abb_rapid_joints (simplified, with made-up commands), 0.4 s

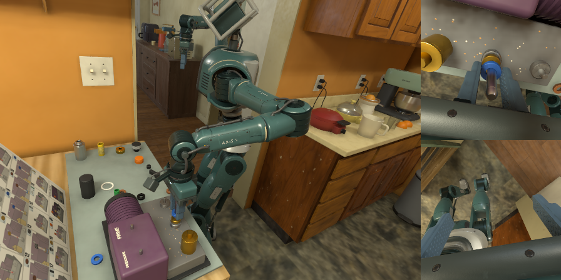R joints -1 123 35 136 -44 86 -125, 252 -243 345, 0 0 -100, 0 -100 0, 110. L joints 85 122 -98 108 88 -77 16, 179 592 115, 0 0 -100, 50 -87 0, 27. Torso joints 466. Base. Camera 157 1067 604, -8 -88 -47, -99 1 13
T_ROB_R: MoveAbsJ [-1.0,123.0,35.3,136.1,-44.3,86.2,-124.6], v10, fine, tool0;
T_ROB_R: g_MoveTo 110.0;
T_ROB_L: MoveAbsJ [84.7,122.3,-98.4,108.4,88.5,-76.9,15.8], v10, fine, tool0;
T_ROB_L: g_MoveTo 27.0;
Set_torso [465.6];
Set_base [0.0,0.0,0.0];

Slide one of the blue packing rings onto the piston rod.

T_ROB_R: MoveAbsJ [-1.0,123.0,35.3,136.0,-44.3,86.2,-124.6], v10, fine, tool0;
T_ROB_L: MoveAbsJ [84.3,121.5,-101.3,107.7,87.7,-73.7,16.0], v50, fine, tool0;
T_ROB_L: g_MoveTo 22.4;
